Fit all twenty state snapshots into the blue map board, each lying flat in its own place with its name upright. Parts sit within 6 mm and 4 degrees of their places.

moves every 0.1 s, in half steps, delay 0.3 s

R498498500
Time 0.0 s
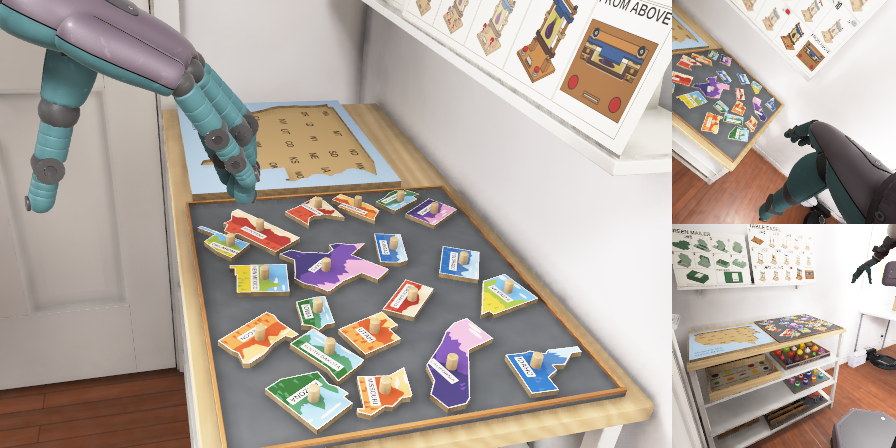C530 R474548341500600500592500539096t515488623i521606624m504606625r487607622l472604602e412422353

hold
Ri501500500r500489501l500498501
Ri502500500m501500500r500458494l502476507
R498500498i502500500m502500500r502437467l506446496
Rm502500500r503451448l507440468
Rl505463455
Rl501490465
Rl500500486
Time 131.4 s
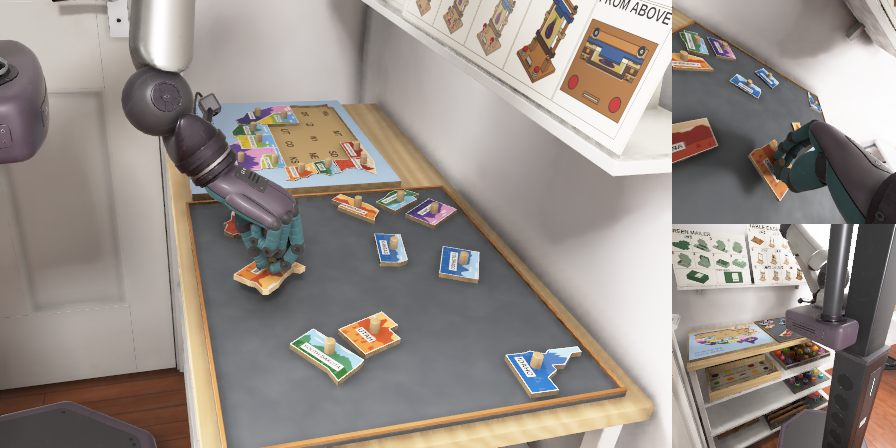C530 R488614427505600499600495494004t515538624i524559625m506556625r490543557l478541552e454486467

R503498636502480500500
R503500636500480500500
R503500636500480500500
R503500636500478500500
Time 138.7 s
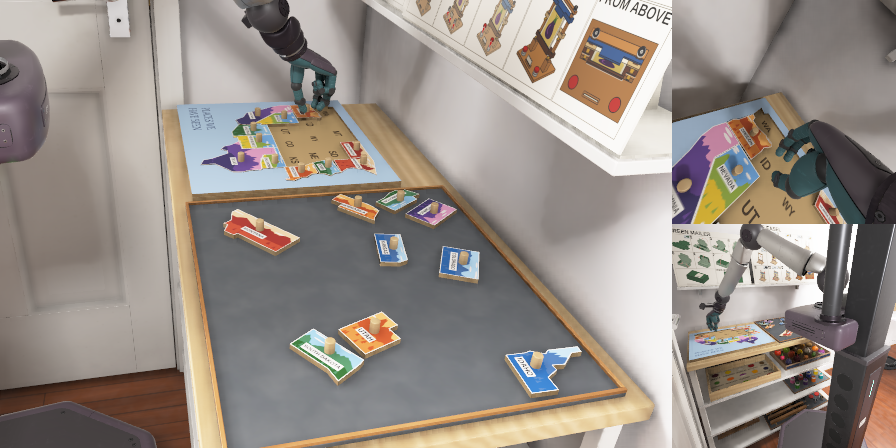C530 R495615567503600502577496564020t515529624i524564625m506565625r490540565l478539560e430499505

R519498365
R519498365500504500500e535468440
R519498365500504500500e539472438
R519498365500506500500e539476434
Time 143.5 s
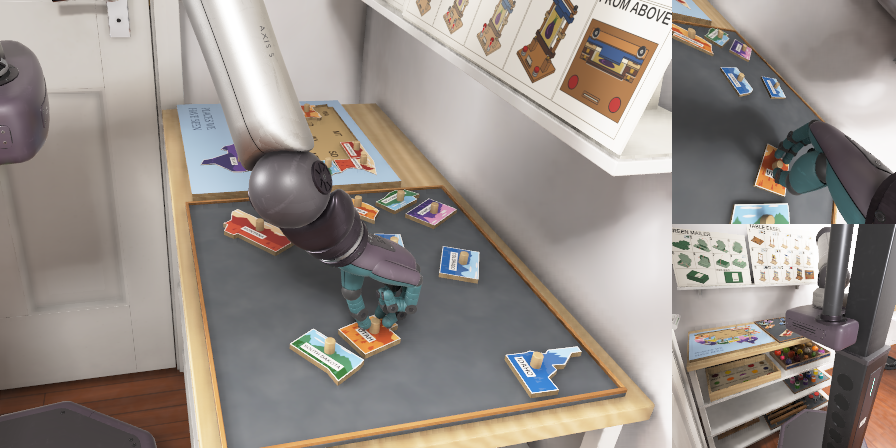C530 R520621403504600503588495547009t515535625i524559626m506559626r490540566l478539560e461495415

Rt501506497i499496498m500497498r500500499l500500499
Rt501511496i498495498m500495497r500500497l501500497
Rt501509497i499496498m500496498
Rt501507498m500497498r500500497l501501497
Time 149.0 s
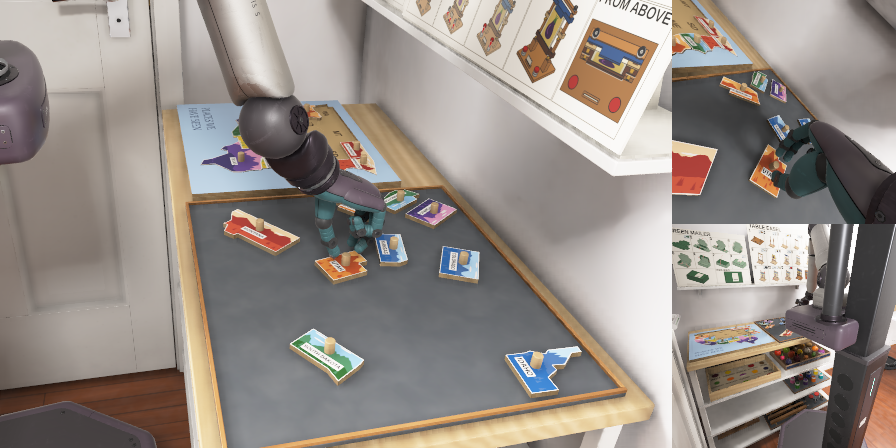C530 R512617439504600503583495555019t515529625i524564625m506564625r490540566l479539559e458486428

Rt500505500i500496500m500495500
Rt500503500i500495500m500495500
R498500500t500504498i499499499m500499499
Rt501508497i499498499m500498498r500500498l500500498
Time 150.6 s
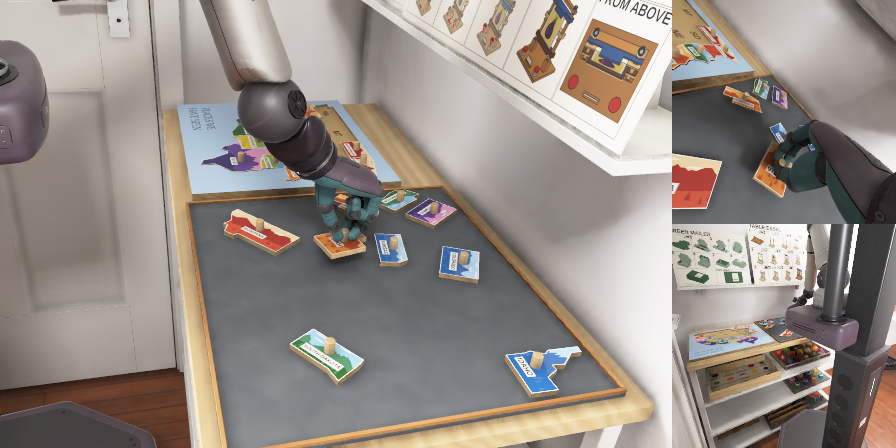C530 R510614446504600503584495554004t515538624i524558625m507556625r490541557l479541552e455482432

R466498626498508500500
R466498628500508500500r499501499
R466498628500508500500
R468498628500508500500
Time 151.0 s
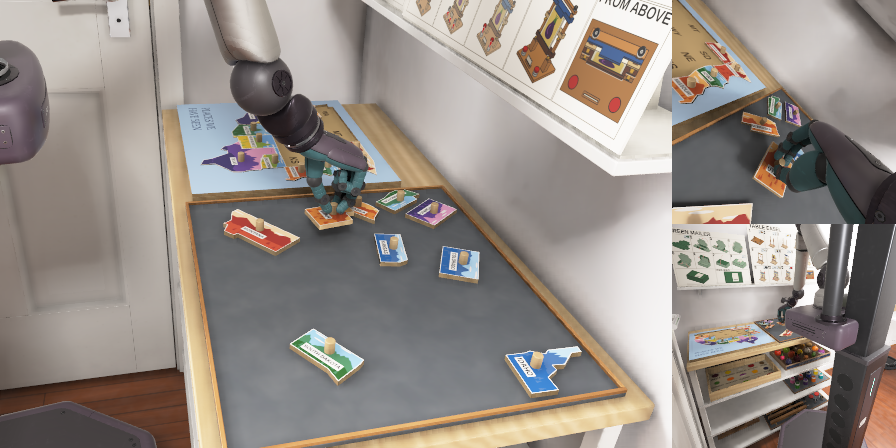C530 R505614467504600502586495550004t515538624i524558625m507556625r490542557l478542551e453480450

R468498628500508498500
R468498628500508498500
R466500628500508500500
R468500628500508500500
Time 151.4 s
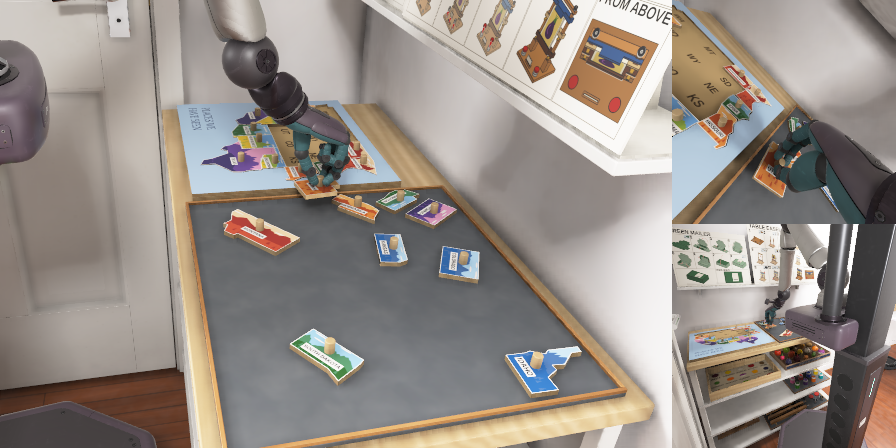C530 R500614489504600502589495546004t515538624i524558625m507556625r489543556l478542551e446480470

R468500628500508500500
R468498628500508500500
R466498628500508500500
R468498626500508498500
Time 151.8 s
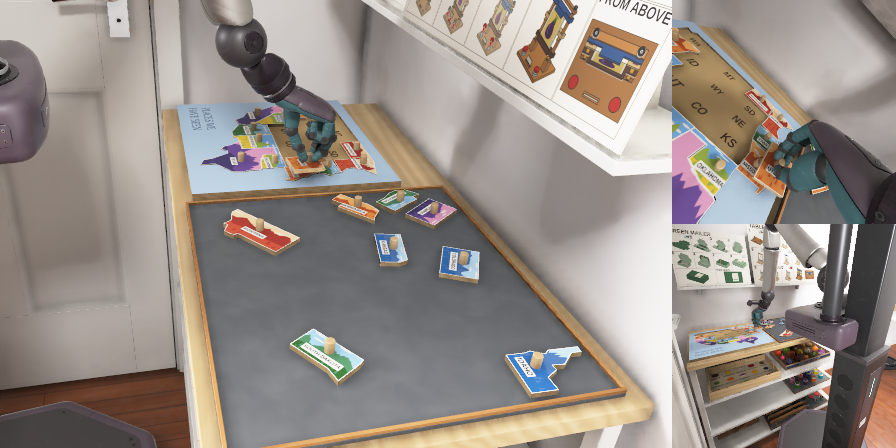C530 R495614512504600502591495542004t515538624i524558625m507556625r489543556l478542551e434483489

R470498620502508498500
R471498612502506498500
R473498599502506500500
R476498589500506500500
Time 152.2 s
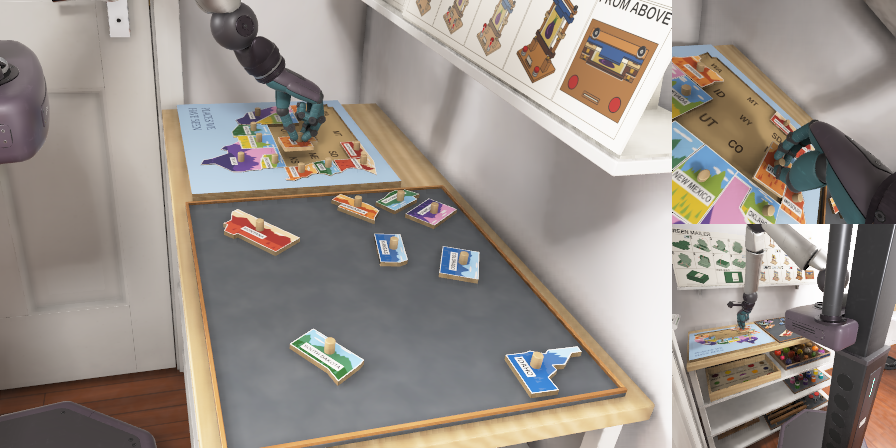C530 R490614532505600501593495537004t515538624i524558625m507556625r489543556l478542551e421488502

R480498579
R483500569500504498500
R485506557500504498500
R488510545
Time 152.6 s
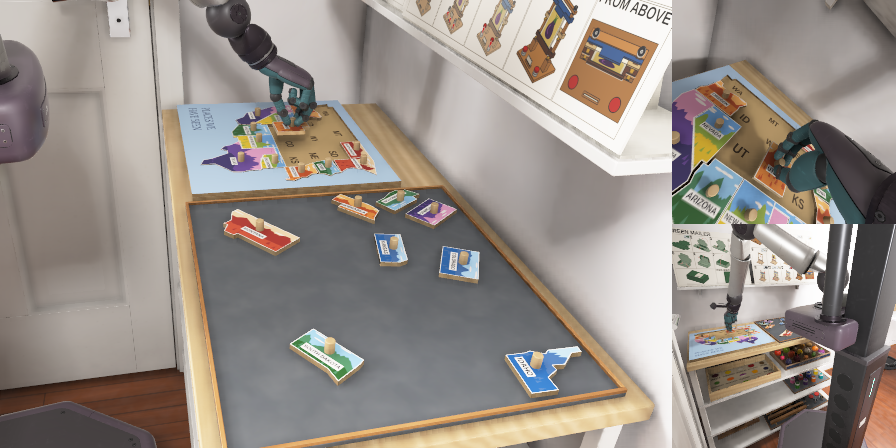C530 R485614552505600501594495534004t515538624i524558625m507556625r489543556l478542551e402499515

R490514533
R495516522502502500500
R496514510
R498508504
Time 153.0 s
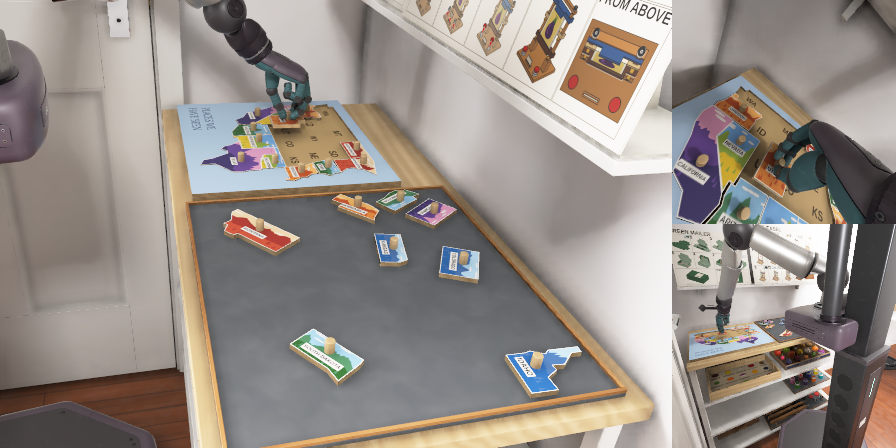C530 R483615560505600501595495532004t515538624i524558625m507556625r489543556l478542551e396506519

hold
hold
hold
hold
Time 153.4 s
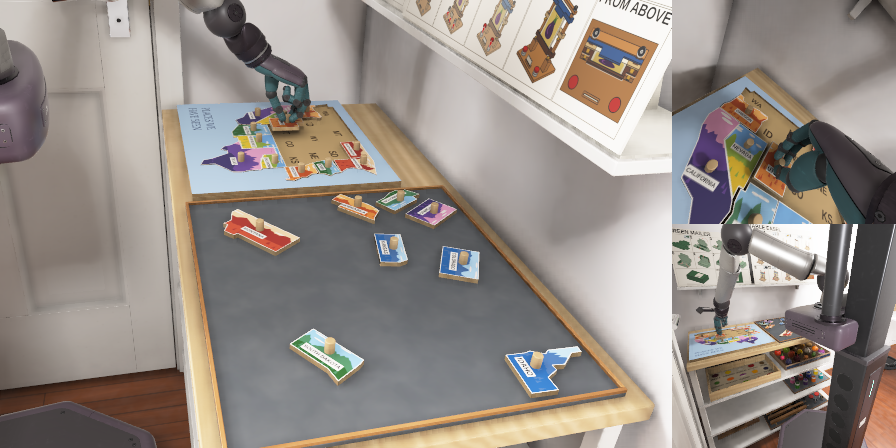C530 R483618563505600502595495531004t515538624i524558625m507556625r489543556l478542551e395510521

hold
R500498496
R500498494
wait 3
R500502496500498500500
R502504498500494500500
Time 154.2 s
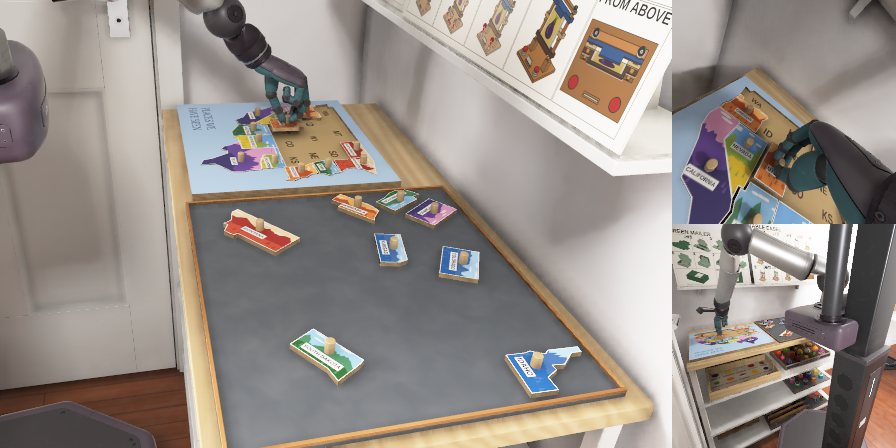C530 R483618562505600502595495531004t515538624i524558625m507556625r489543556l478542551e395509521

R502510496
R500512498
R496512498
R494508500
R494506500
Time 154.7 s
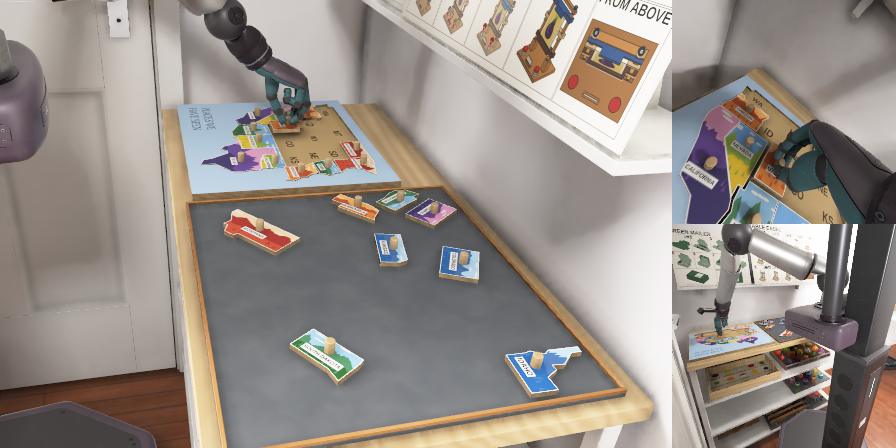C530 R483619562505600502594495534004t515538624i524558625m507556625r489543556l478542551e397509521

R496502500
hold
R498500498
R498500498
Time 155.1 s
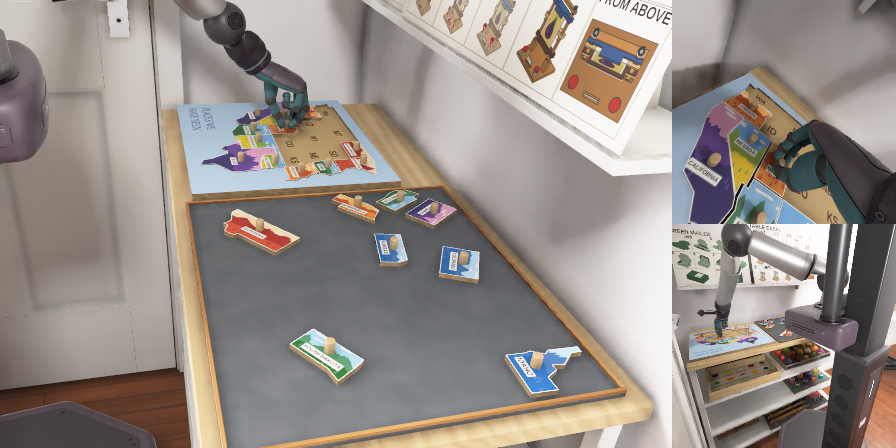C530 R482621562505600502594495534004t515538624i524558625m507556625r489543556l478542551e396511521

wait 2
Rt501504499i500498499m499498499
R498498498t500499500i500499500m500499500
R498496498t500498500i500502500m500502500
R498494498t500496500i500504500m501504500
R500488498t500493500i500507500m500508500r500499502l500499501
R500480496i500507500m500507500r501497503l500500503
R502472492i500502500m500504500r500498506l500499503
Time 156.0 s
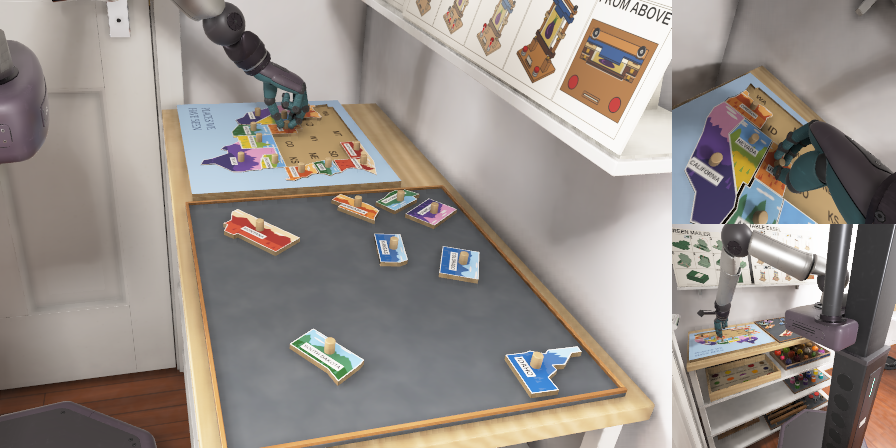C530 R482621562505600502594495534007t515536624i524559625m507558625r489543556l478542551e396511521

R503470486r500499504l501498505
R511476473m500499500l501498504
R518482459r500500502l500500503
R529492434r500500502l500500502
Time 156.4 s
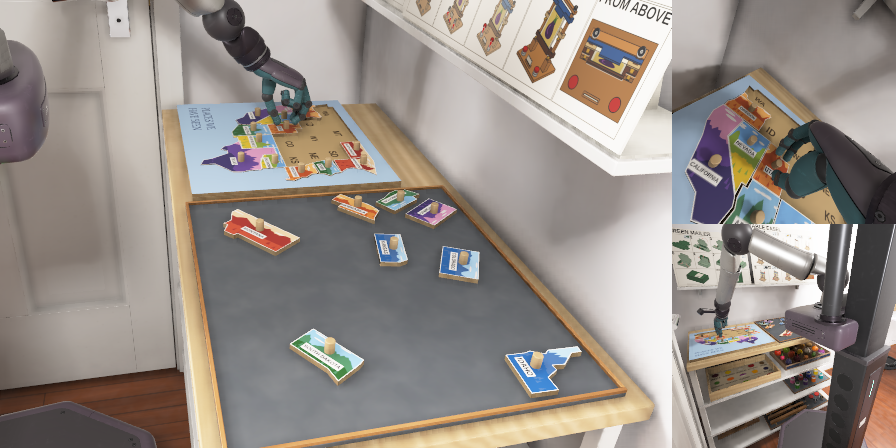C530 R482618562505600502594495534020t515530624i524565625m507565625r490540561l478541554e396507520

R536494414r500500502
R543498396r500500502l501500501
R547498388r500500502l501500501
R548498383
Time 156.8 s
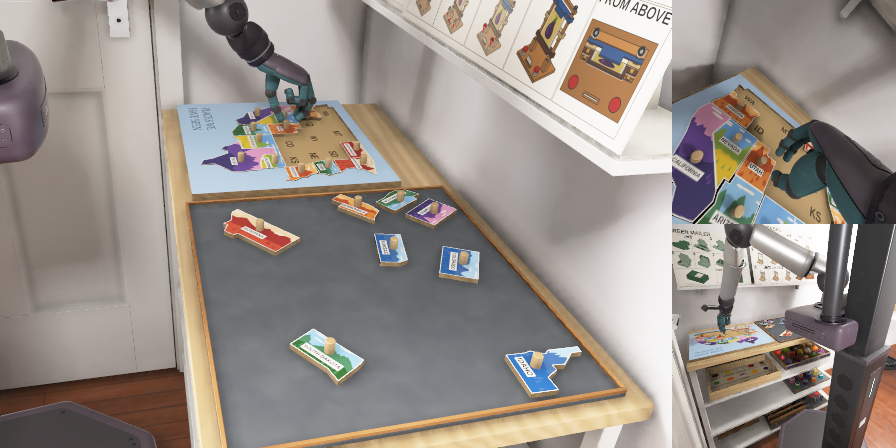C530 R486615554505600502594495534020t515530624i524564625m507564625r490540564l478539558e403501516

R548498383500502500500
R548498383
R548498383
R548498381
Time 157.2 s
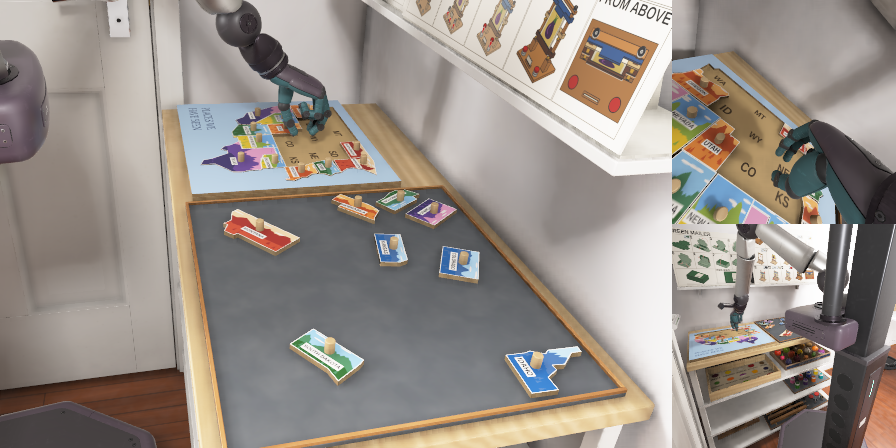C530 R494615535505600502594494534020t515530624i524564625m507564625r490540566l479539559e421492505

R548498381
R548498383
R548498383e571488404
R548498383e565492403
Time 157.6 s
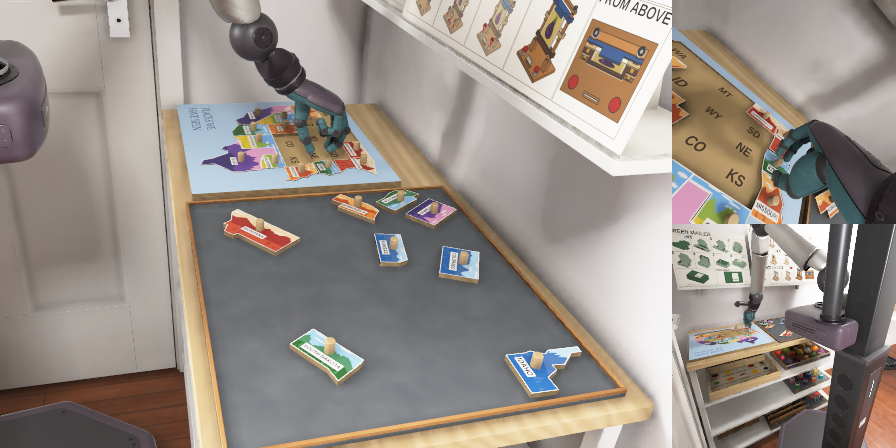C530 R503615515505600502594494533020t515530624i524564625m507564625r490540566l479539559e437487491

R548500381500502502500
R548500381
R550498383
R547498390
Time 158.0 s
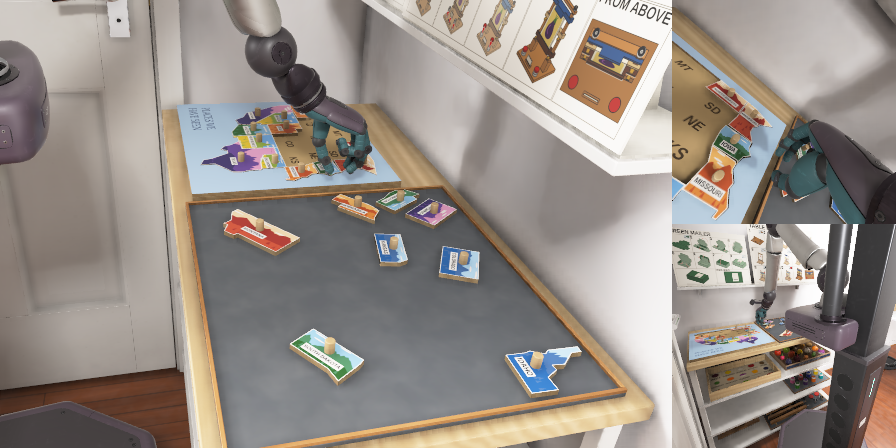C530 R510615497505600501594494533020t515530624i524564625m507564625r490540566l479539559e446485478

R543498396
R537498406
R534498414
R530498426
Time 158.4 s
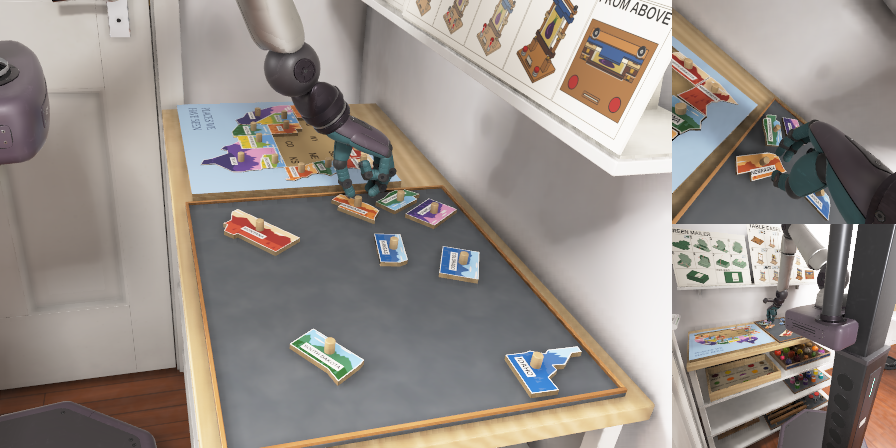C530 R519615477504600501595495532020t515530624i524564625m507564625r490540566l479539559e455485458

R527500437
R521504447500502498500
R516506457
R511508469
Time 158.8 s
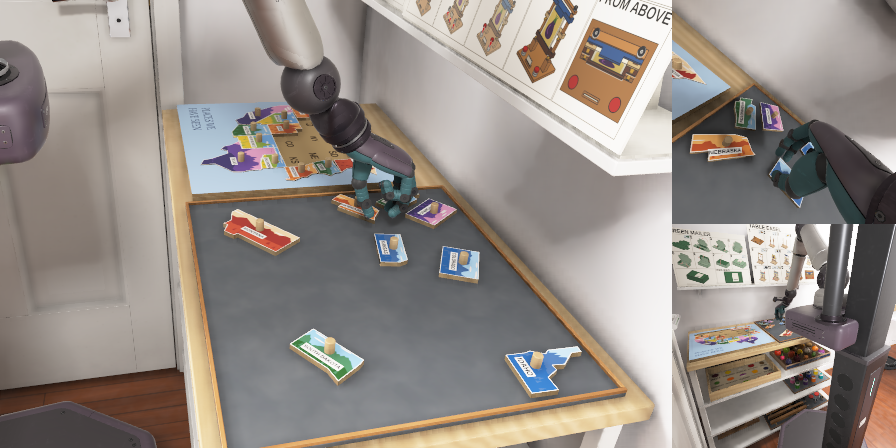C530 R526615461504600501595495532020t515530624i524564625m507564625r490540566l479539559e459486441

R509508478
hold
hold
hold
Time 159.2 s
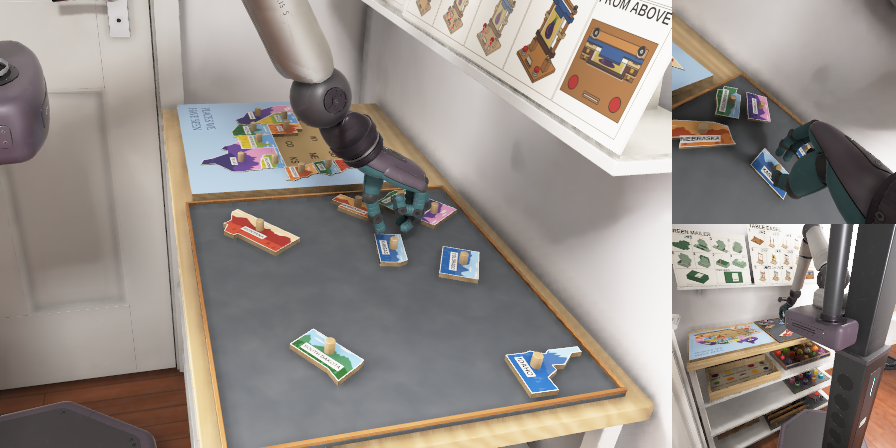C530 R529617453505600501595495531020t515530624i524564625m507564625r490540566l479539559e461489432

R498500500
hold
hold
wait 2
R498498502
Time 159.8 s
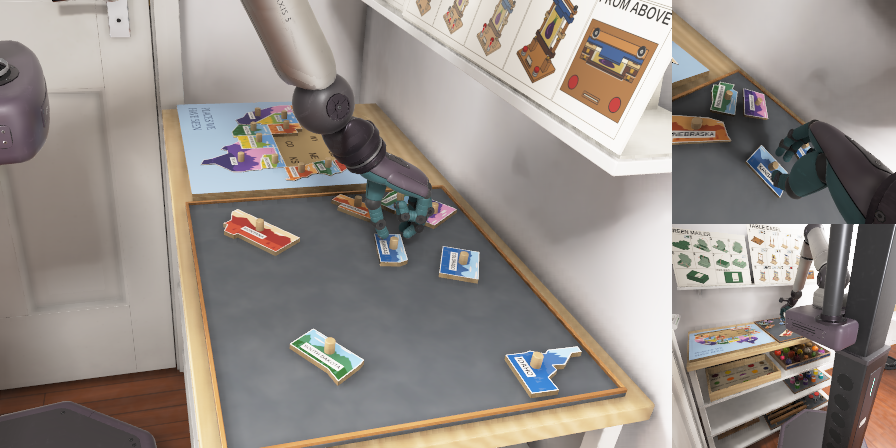C530 R530617452505600501595495531020t515530624i524564625m507564625r490540566l479539559e461490431

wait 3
R496510500t500505500i500496500m500495500
R496520500
R496524500i500496500m500495500
R498520498t500504500i500496500m500495500
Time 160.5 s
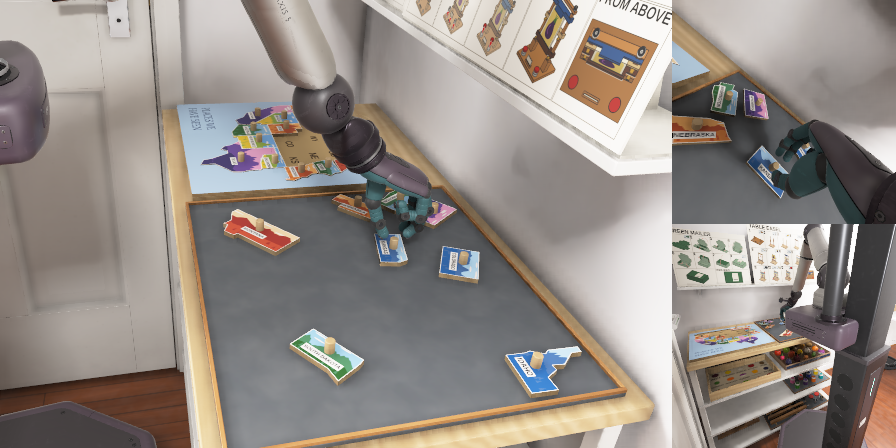C530 R530617452505600501595495531019t515530624i524564625m507564625r490540566l479539559e461490432

Rt500504500i500496500m500495500
R498506500t500504500i500496500m500495500
Rt500501500i499500500m499499500
Rt500505498i499498499m499498499r500500499l500500499
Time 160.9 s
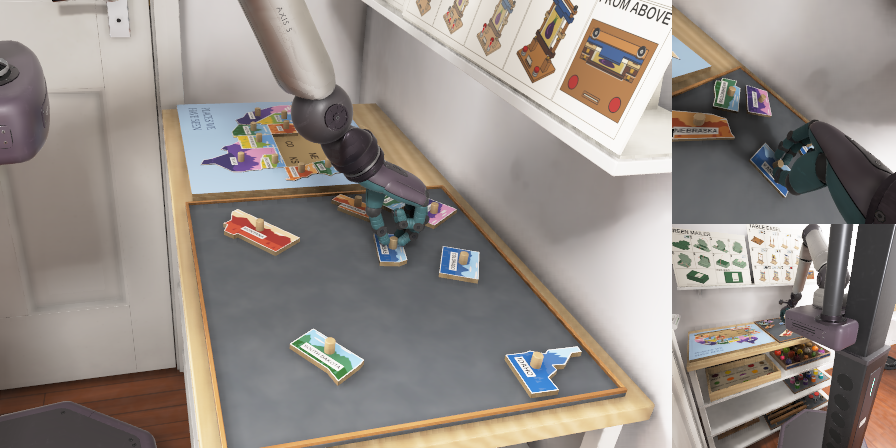C530 R530621452505600501595495531007t515535624i524559625m507557625r490540566l479539559e463492433

Rt501510496i499496498m499497497r500500497l500500497
R498498498m500497498
R498486498t501509497i499495498m500497498r500500497l501500497
R498472500i498494498m500497499r500500497
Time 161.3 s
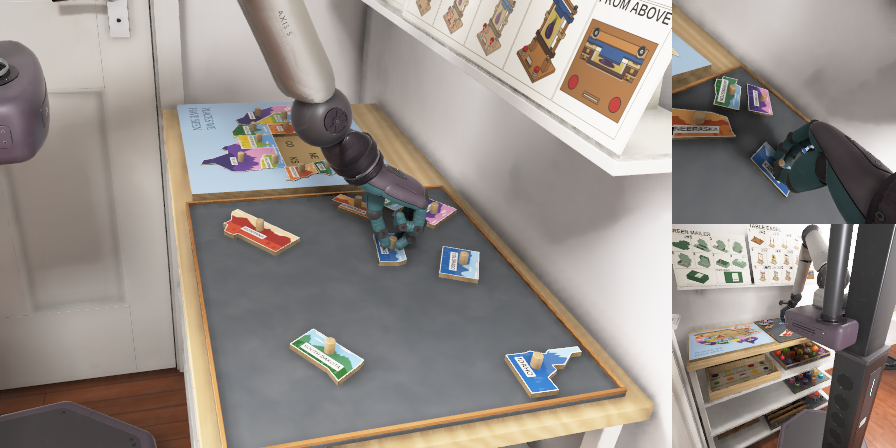C530 R529622452505600501595495531004t515537624i524558625m506555625r490540564l479539558e463493433

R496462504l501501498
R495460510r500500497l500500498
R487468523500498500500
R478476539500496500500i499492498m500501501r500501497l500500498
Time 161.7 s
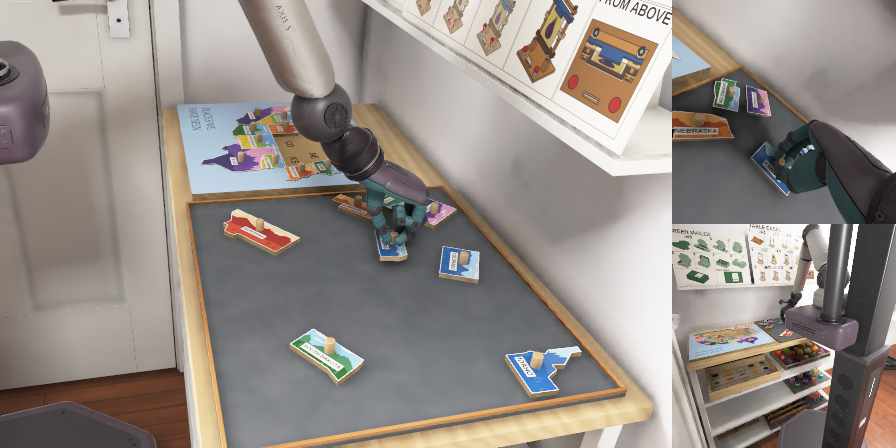C530 R529618452505600501595495531002t515538623i524559625m506553624r490540561l479540555e461490432

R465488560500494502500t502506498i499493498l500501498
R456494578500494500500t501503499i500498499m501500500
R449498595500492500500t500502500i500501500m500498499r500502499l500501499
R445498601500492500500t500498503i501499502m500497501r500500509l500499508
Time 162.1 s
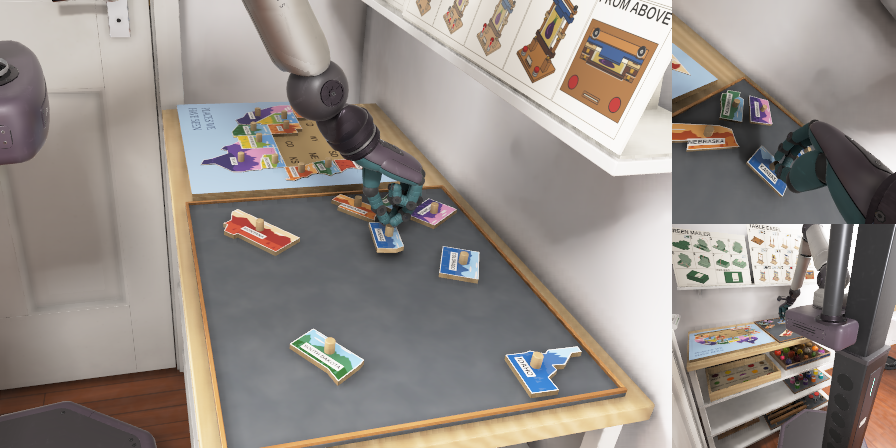C530 R526614458505600501594495533000t515543622i523553624m506553624r490540558l479540552e459486437

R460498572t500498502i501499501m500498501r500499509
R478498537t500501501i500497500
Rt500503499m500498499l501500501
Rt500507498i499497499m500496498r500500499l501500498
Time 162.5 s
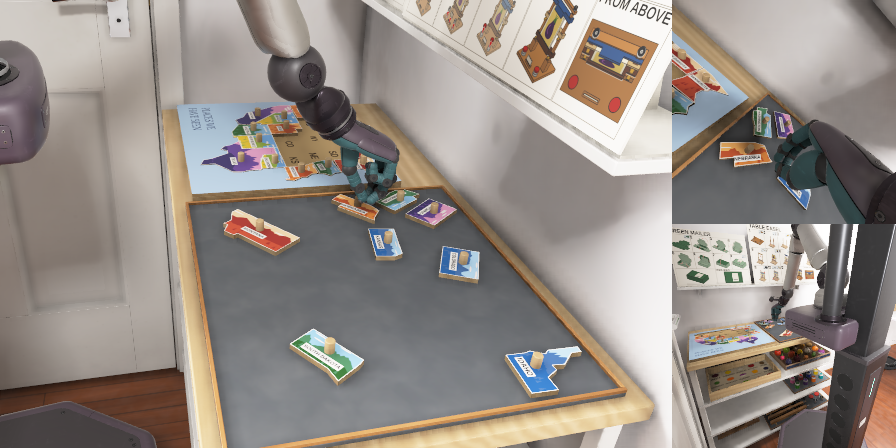C530 R518614475505600502593495537000t515541624i524554626m506551626r490540564l478539558e455483452

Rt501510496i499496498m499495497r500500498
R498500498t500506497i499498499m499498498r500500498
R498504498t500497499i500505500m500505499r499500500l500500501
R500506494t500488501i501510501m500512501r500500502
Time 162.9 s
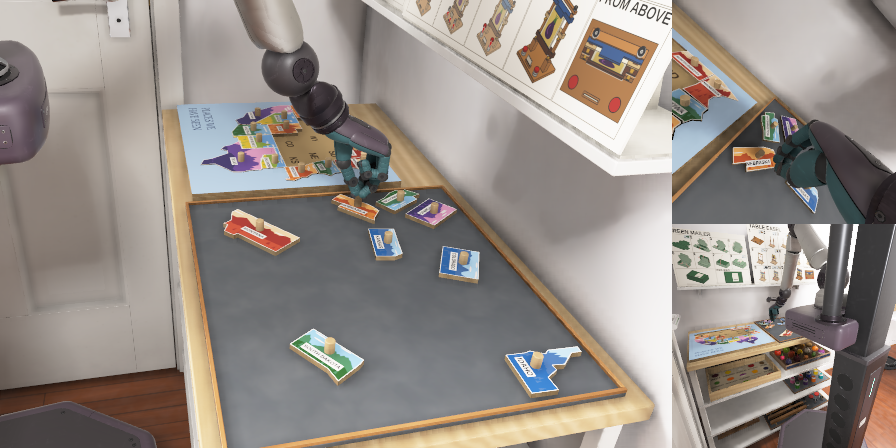C530 R517614476505600502593495537000t516543624i523552625m506551625r490540565l479539558e455483453

R504508490t500486501i501511501m500512501
R515506473500502500500l500500501
R524504453500504500500
R533502434500506500500
R538500422500508500500
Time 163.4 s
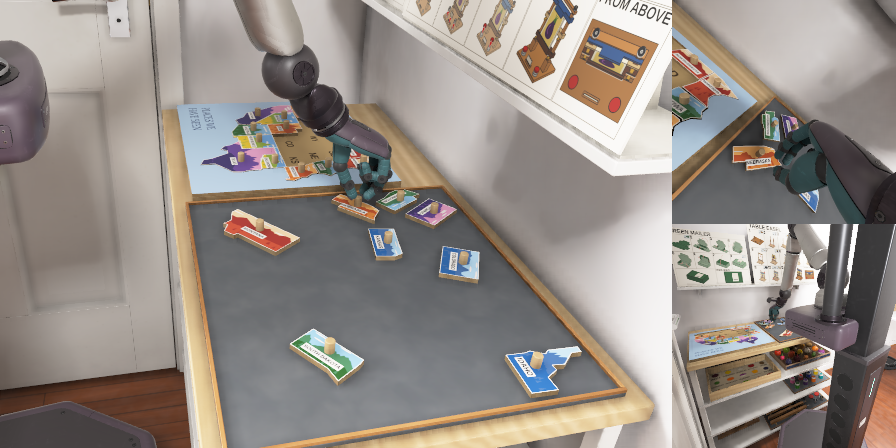C530 R517615475504600502593495537015t515532624i524563626m506562625r490540566l479539559e456484452

R536502424
R533504436502506498500
R522508455
R515508471
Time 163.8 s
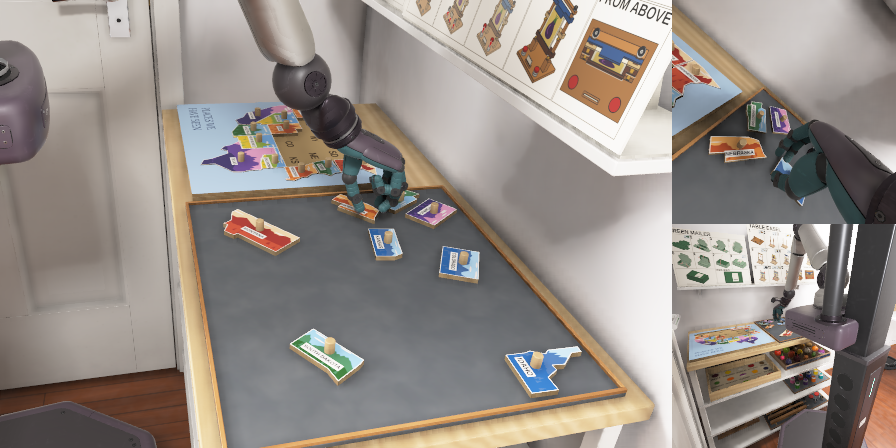C530 R523616464504600501594496534020t515529624i524564626m506564625r490540566l479539560e459486441

R505508486
hold
hold
hold
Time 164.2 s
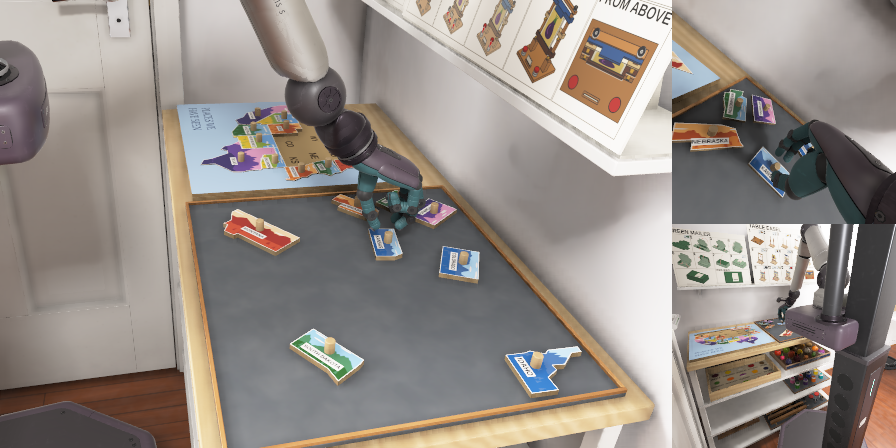C530 R527617456505600502595495532020t515529624i524564626m506564625r490540566l479539560e460488435

R498508502t500505500i499494500m500495500
R498516502498500500500
R498522502i500493499m500495500
R500520502t499504500i500493499m500495500
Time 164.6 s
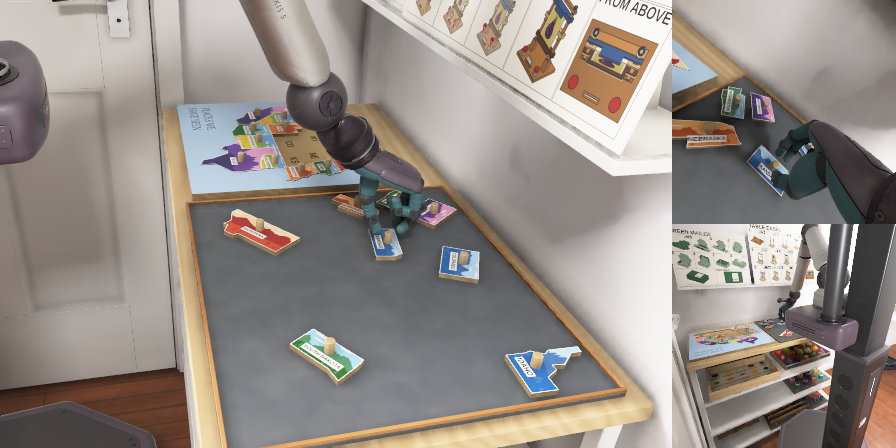C530 R528618456505600502595494532018t515530624i524563626m506563625r490540566l479539560e461489435

Rm500495500
R498504500t500504500i500495500m500495500
Rt500502499i499500500m500499499
Rt501507498i499499499m500498498r500500498l500500499
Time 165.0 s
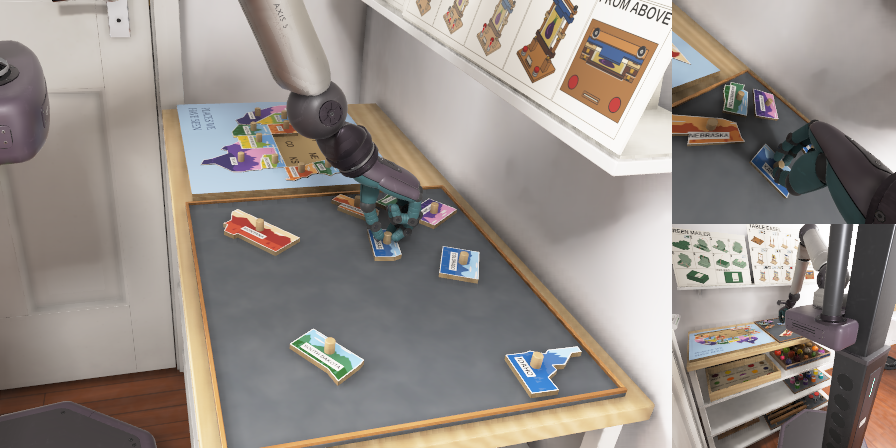C530 R528621456505600501595495532006t515535624i524555625m506556626r490540566l479539560e463492437

Rt501510496i499497498m500496497r500500497l501500497
R498498498t501509497
R498486498i499495499m500495498r500500497l501501497
R498474500r500500497
